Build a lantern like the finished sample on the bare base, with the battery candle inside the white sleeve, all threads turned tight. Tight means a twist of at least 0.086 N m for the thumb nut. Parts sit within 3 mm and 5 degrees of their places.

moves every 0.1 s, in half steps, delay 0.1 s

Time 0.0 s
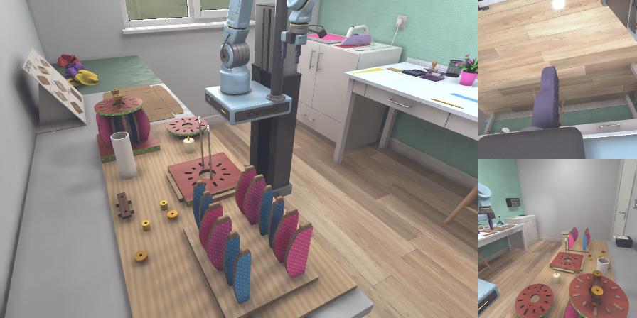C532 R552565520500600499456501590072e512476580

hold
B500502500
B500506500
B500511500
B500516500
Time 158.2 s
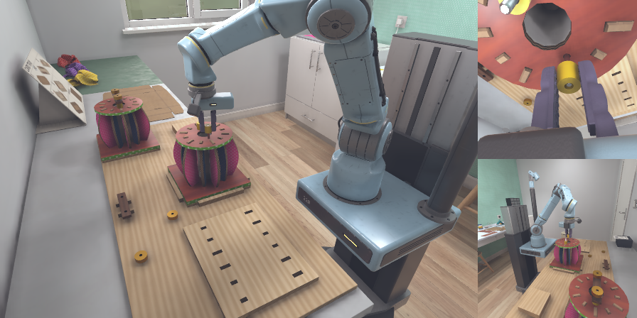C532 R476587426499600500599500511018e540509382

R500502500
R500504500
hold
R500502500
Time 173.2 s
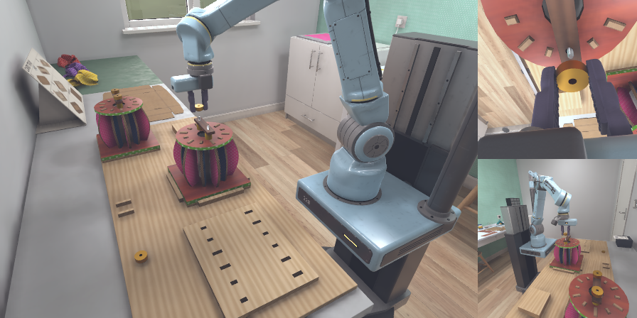C532 R474578442499600500410500456025e547496422

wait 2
R500502500
R498504498
R498508498
R500510500
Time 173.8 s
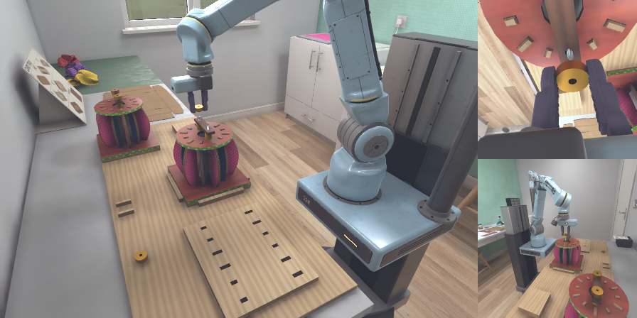C532 R474579442499600500410500456025e547496422

R500510500
R500508500
R500510500
R500510500
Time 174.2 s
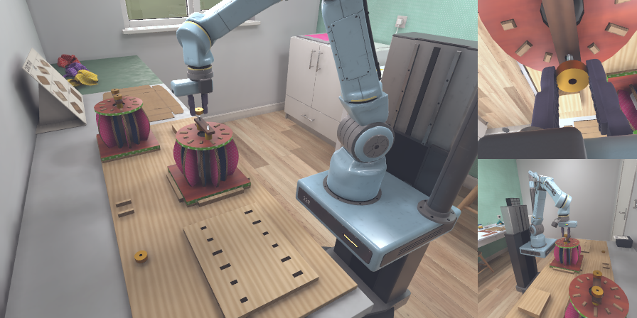C532 R474581442499600500410500456025e546496422

R500510500
R500510500
R500510500
R500510500
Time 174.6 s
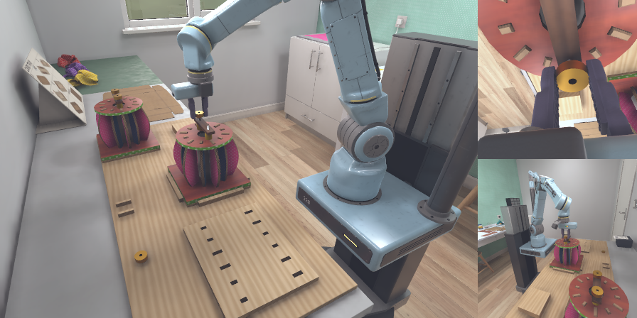C532 R474583442499600500410500456025e545497422

R500510500
R500508500
R500500500
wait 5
R502500498500526500500
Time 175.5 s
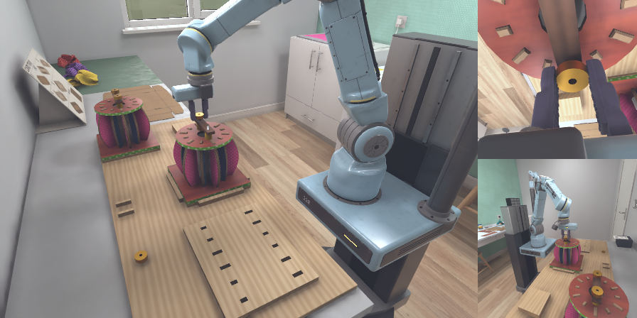C532 R474584442499600500410499456025e545497422

R502498494500556500500
R503498492500576500500
R501498490500590500500
R499498488500600500500
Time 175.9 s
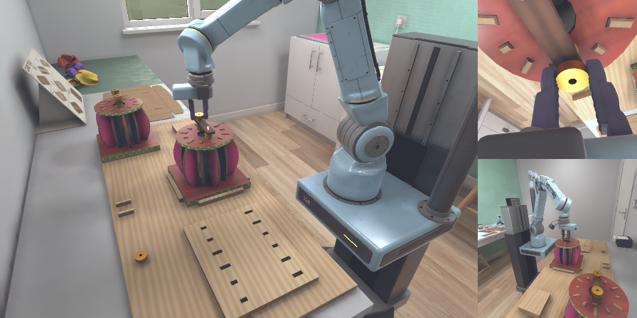C532 R474584440499600500400499500025e545497419

R497498488500602500500
R495498490500604500500
R493498492500608500500e490508469
R490498493500610500500e486510465
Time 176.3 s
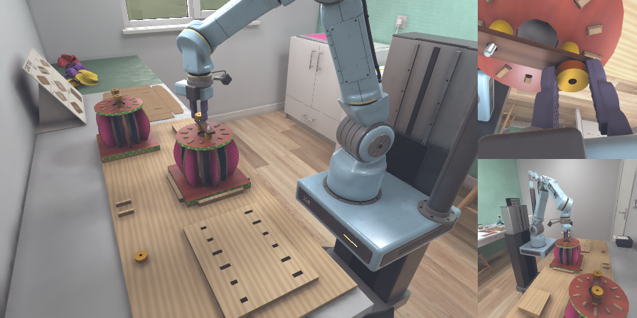C532 R474584438499600500429499570025e543498414

R488498493500610500500
R488500497500610500500
R488500499500614500500
R488500501500614500500
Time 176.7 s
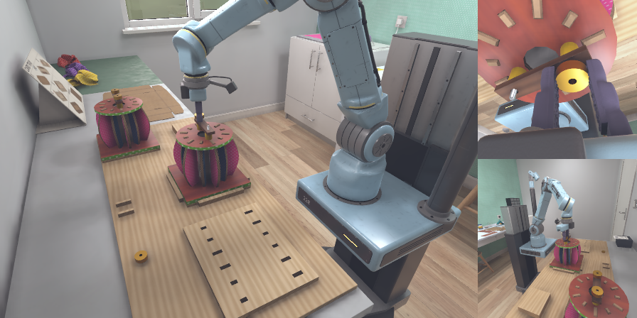C532 R471584437499600500505500600025e540501407

R490500503500614500500e475522456
R492500507500614500500e473526452
R491500509500614500500e471530454
R493500510500612500500e471532454
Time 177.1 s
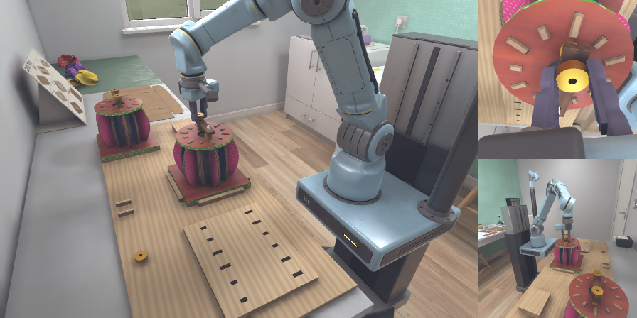C532 R469584439499600500580500560025e534506397

R497500512500614500500e469536454
R499500512500616500500e467540454
R503500512500616500500e465546454
R505498512500614500500e465550456
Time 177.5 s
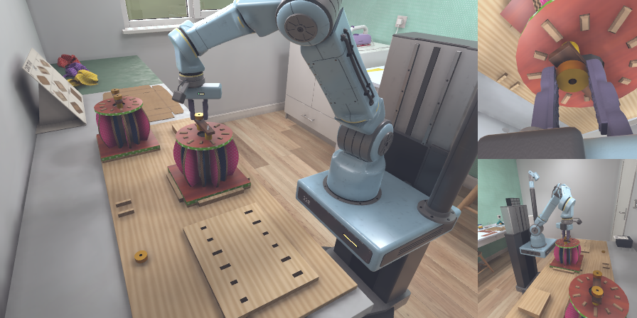C532 R468584441499600501597501477025e527515387

R507498510500612500500e465554458
R509500511500614500500
R512500507500614500500
R512498505500612500500
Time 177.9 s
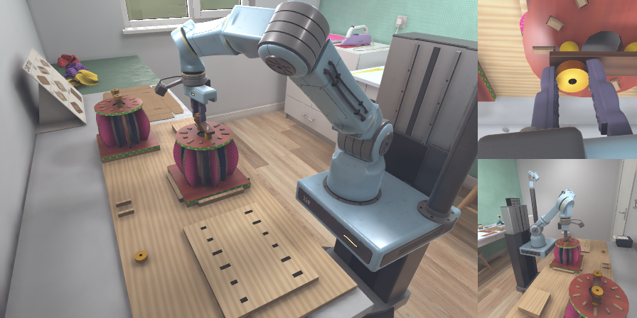C532 R470584443500600501545501411025e519527377

R514498501500614500500
R512500499500604500500
R510500499500584500500
R506500498500556500510e481538489
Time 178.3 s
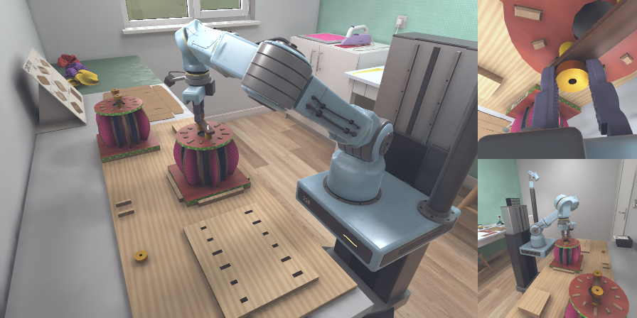C532 R473584443500600501466500406025e513540372

R502498498500526500500
R500500500500506500500
R500500500
hold
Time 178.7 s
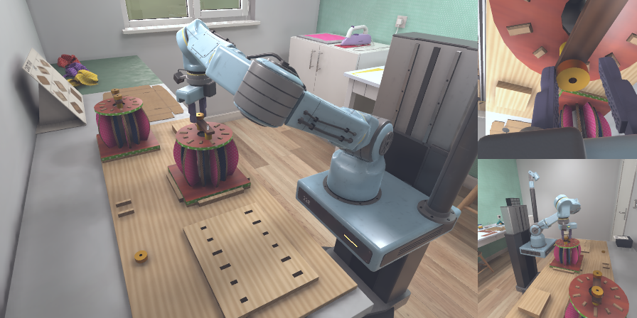C532 R473584443499600501449500414035e511543371

hold
R498500504500474500500
R495500508500444500500
R492500507500416500500
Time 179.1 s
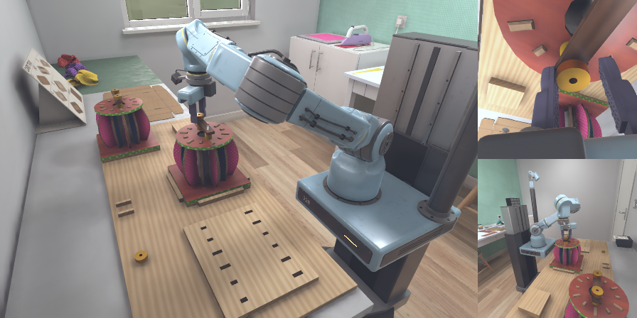C532 R473584444500600501469500405035e513539373

R488500503500396500500
R484500501500386500500
R484500497500386500500e530442536
R487500491500386500500
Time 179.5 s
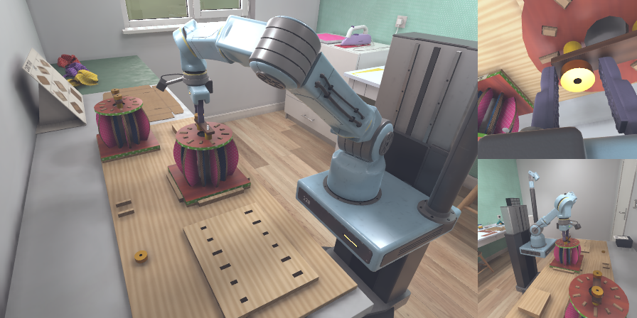C532 R469584444499600500549501413035e520525380

R489498489500388500500
R491498487500386500500
R493500484500388500500
R499500482500388500500e532460540
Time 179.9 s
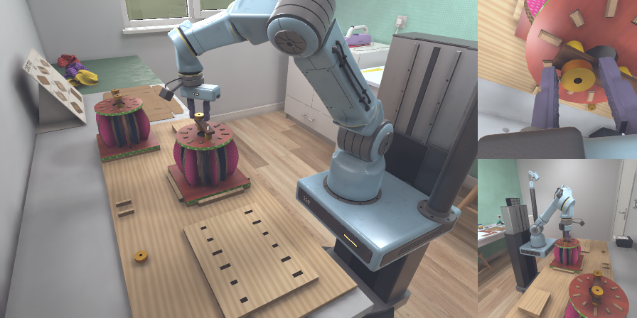C532 R467584441499600500598501481035e528513390

R501498484500386500500e532462540
R505500484500386500500e531464542
R509500487500386500500e531468544
R511500489500386500500e529472542
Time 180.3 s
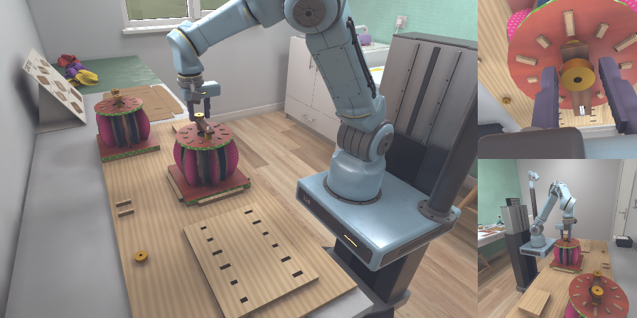C532 R468584438499600500578500563035e535505399

R513498491500384500500
R514498493500386500500
R516500497500390500500
R516500501500390500500
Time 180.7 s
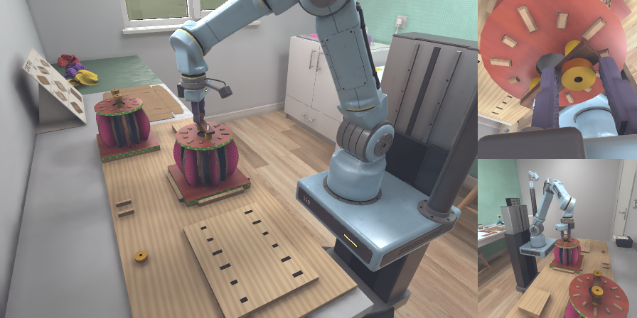C532 R471584436500600500501500600035e540500408

R516500503500392500500
R514500507500392500500
R513500509500396500500
R509500511500396500500e511494521
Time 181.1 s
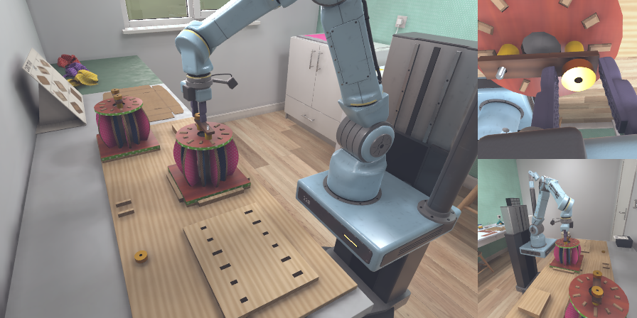C532 R474584437500600500428500569035e544497416

R507500512500396500500e507496516
R505500514500398500500
R503500516500400500500
R499500514498404500497
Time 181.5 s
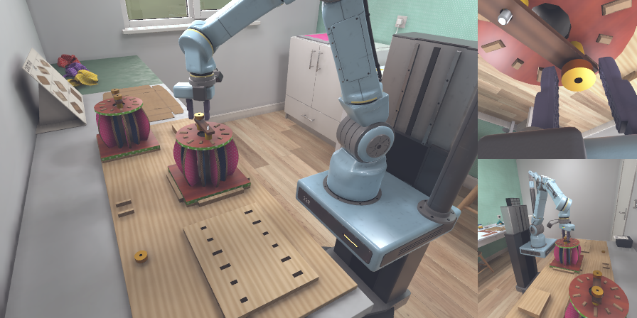C532 R476584440500600501400500498035e546497420

R493500510498422500500
R494500506500446500500
R496500502500470500500
R498500500
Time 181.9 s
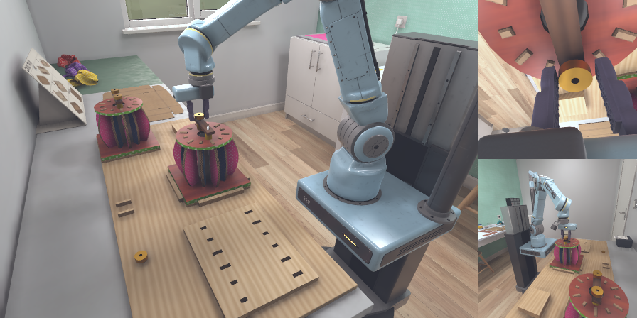C532 R474584442500600500410500456032e545497423

hold
hold
hold
hold
R500500496500528500490
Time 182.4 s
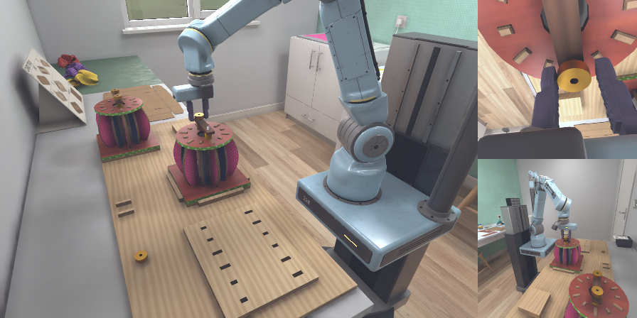C532 R474584442500600500410500455032e545497423

R500500494500556500500
R501500490500578500500
R501500490500596500500
R499500488500604500500e496502472
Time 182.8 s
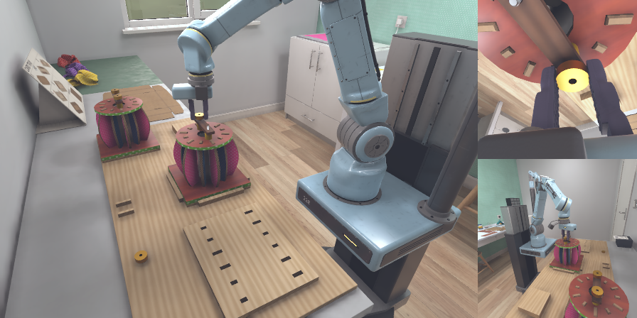C532 R474584440499600500401499511025e545497420

R497500490500602500496
R495500490500604500500
R493500492500608500500
R491500491500610500500
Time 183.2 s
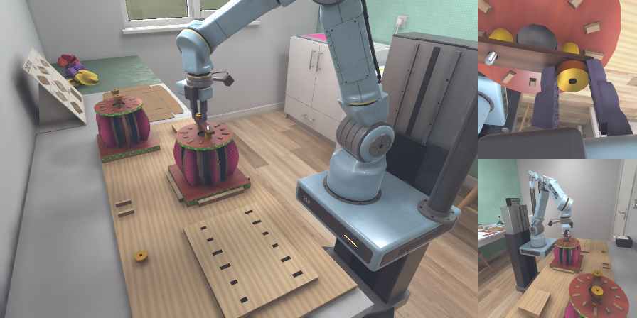C532 R473584438499600500439499579025e543498414

R490500493500608500500
R488500497500612500500e482514463
R488500499500612500500e479518459
R488500501500612498500e476520460
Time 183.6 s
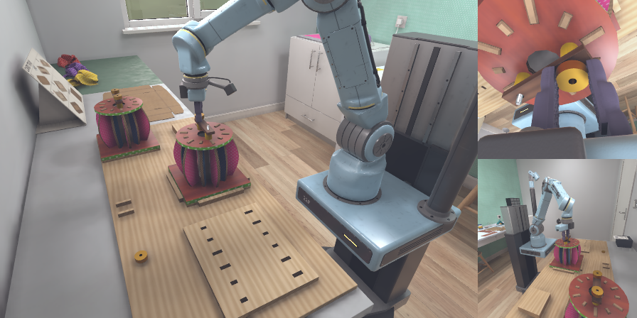C532 R471584437499600500519500598025e539501406

R490500503500612498500e476522460
R492500505500614500500e475524456
R494500508500612500500e473528456
R493502510500614500500e469532456
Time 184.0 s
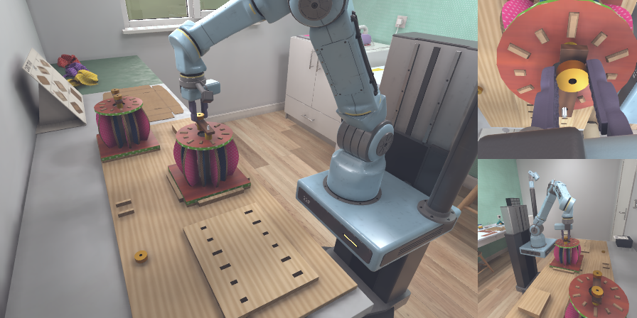C532 R469584439499600501587500550025e534506397

R497502512500616500500e469538454
R499500512500614500500e467542454
R503500512500614500500e465546454
R505500510500614500500e465550454
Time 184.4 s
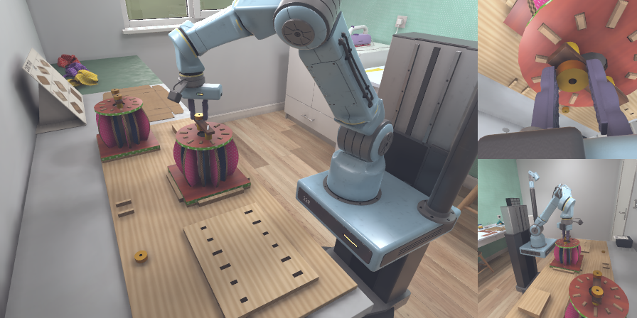C532 R469584441499600500594501465025e527515387

R507500510500614500500e465554456
R509500509500614500500e465556458
R512500507500616500500e463562460
R512500505500612500500
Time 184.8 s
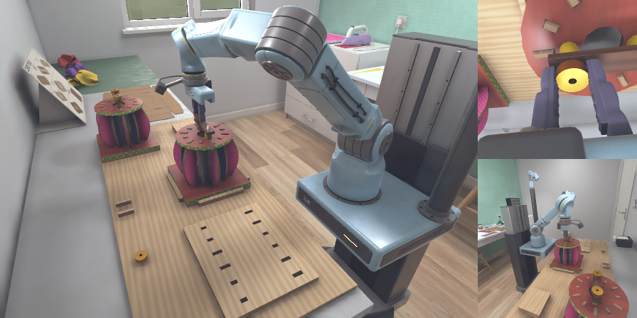C532 R471584443499600500533500406025e519528377

R512500501500614500500
R512500501500604500500
R508500499502580500500
R506500498502552500510
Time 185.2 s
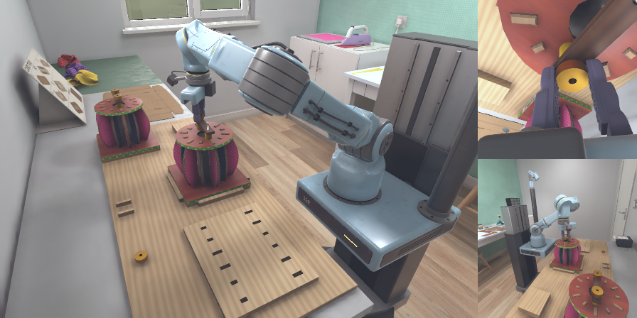C532 R473584443499600500459500409025e512540372

R504500498500524500500
R502500500
hold
hold
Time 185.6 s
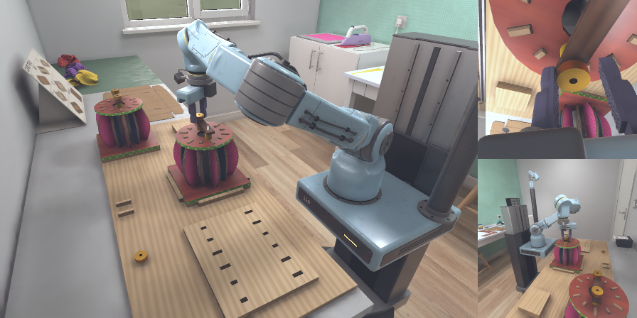C532 R473584443499600500450500414035e512542371

hold
R498500504500472498500
R495500508500442498500
R492500507500418500500
R486500505500398500500e526442528
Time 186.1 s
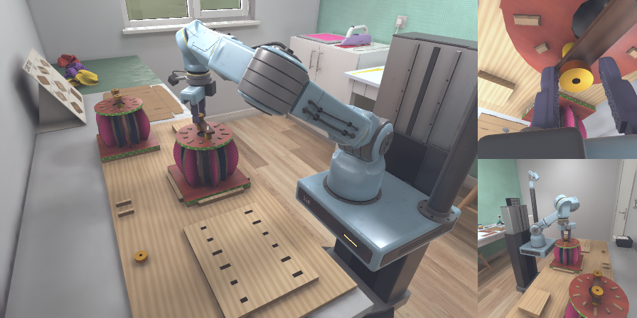C532 R472585444500600500486500401035e515535374

R484498501500386500500e530440534
R484498495500386500500
R487500491500386500500
R489500489500388500500
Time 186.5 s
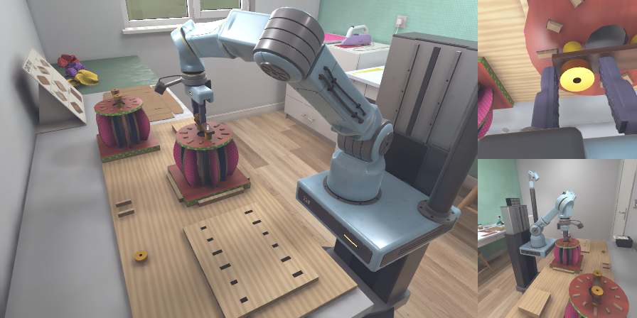C532 R469584443500600501566501425035e522522382

R491500487500384500500
R493498486500386500500e531454542
R497498484500386500500e531458542
R501500484500388500500e531462542
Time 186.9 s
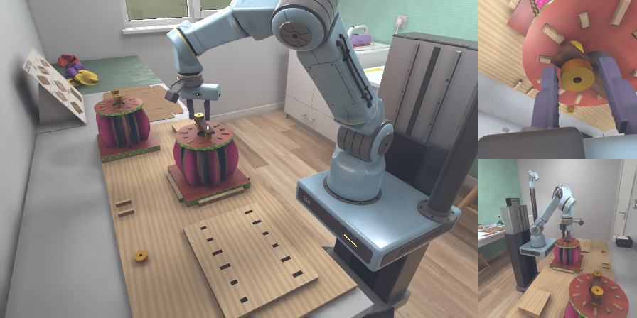C532 R467584440499600501600501503035e529511392

R505500484500386500500e531464544
R509500485500384500500e531468544
R511500487500386500500
R513500491500386500500
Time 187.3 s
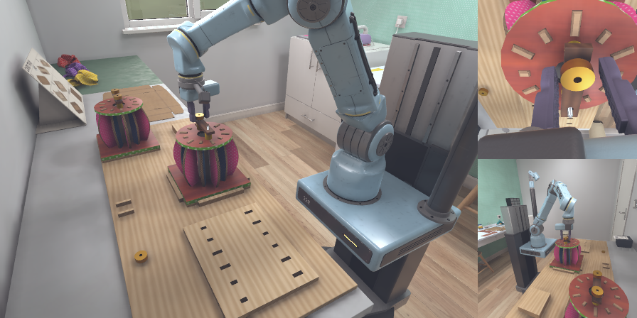C532 R469585437499600500561500579035e536504401

R514500495500388500500
R516500497500388500500
R518500499500388500500
R516498503500390500500
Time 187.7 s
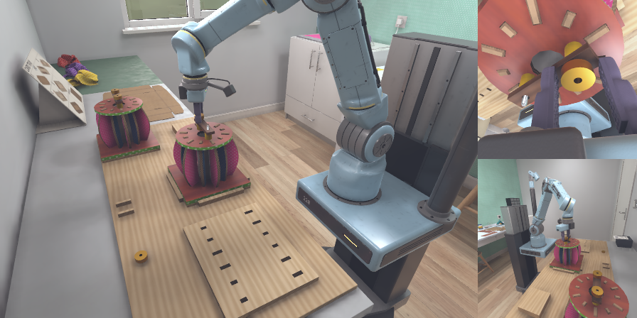C532 R472585436499600500480500598035e542499411

R514498507500394500500e515490523
R511500509500396500500
R509500511500396500500
R509500515500398500500
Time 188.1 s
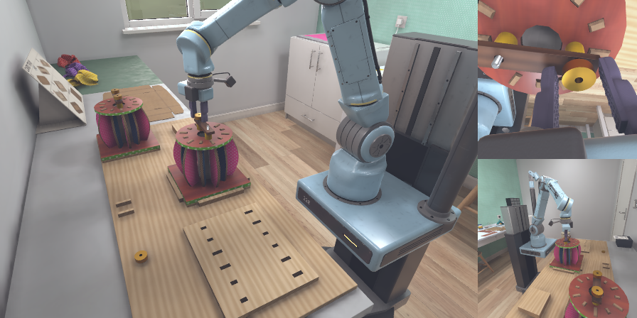C532 R475584438499600500416499553035e545497416

R505502514500396500500
R503500514500396500500
R499500512500406500497
R495500510500424500500
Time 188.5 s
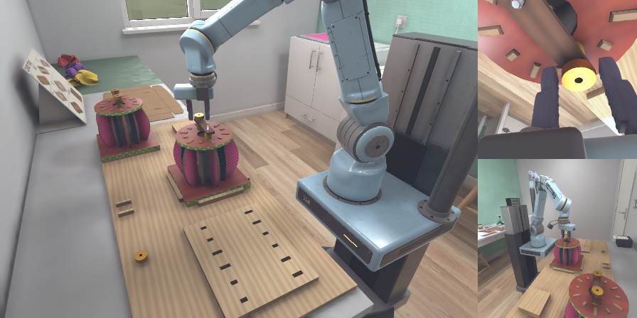C532 R475584441500600501402500480033e546496421

R492500505500444500500
R494500502500472500500
hold
hold
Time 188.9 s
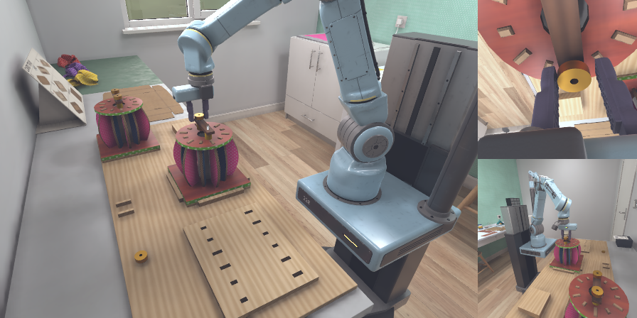C532 R474584442499600501410500456032e545497423

hold
hold
R500500498500526500490
R500500494500556500500
R501500490500580500500
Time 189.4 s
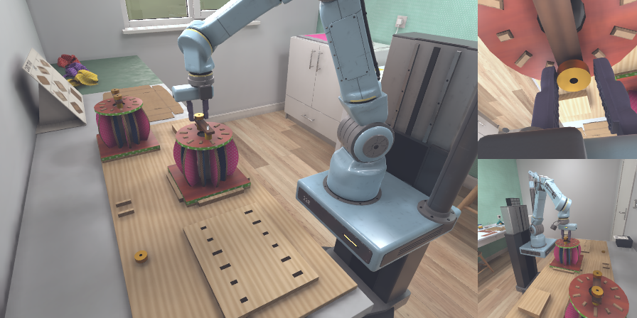C532 R474584441499600501403500475025e545497422

R501500488500596500500e498502474
R499500488500600500500
R497500488500602500496
R495500490500606500500
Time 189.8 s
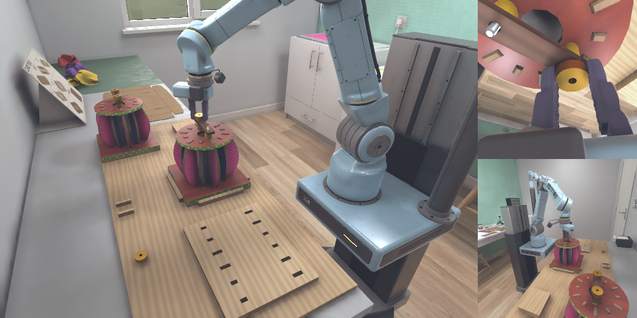C532 R474584439500600500412499548025e544497417

R493500492500608500500
R490500493500610500500
R490500495500608500500e484510465
R488500497500610500500
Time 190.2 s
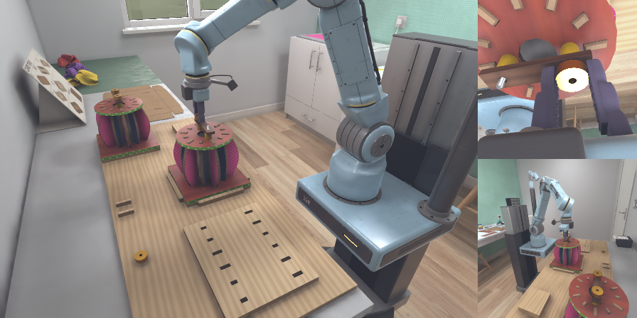C532 R472585437499600500477500597025e541499410

R488500499500610500500
R488500501500614500500
R488500503500614500500
R490500507500612500500e473528454
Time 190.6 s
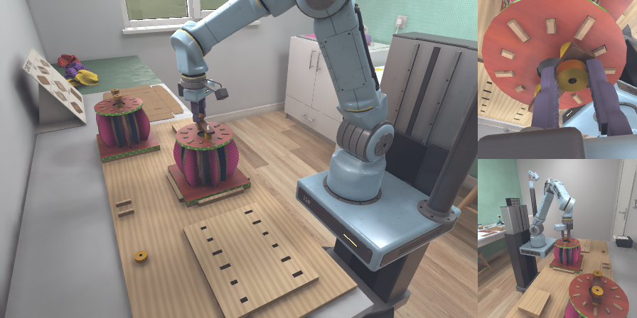C532 R470585438499600500559501581025e537503403

R493500510500612498500
R495500510500616498500
R497500512500616500500
R499500512500614500500e467542450
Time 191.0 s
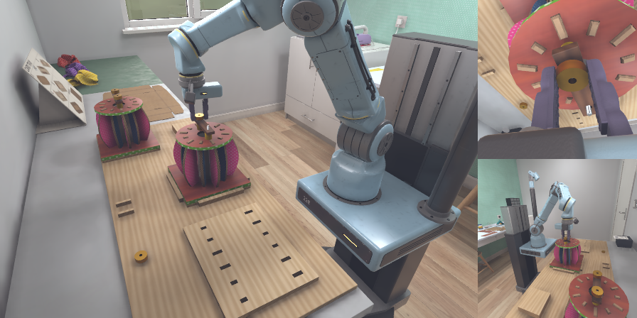C532 R468585440499600500600501507025e531510392

R503500512500612500500
R505500512500614500500
R507500510500614500500
R509500509500614498500
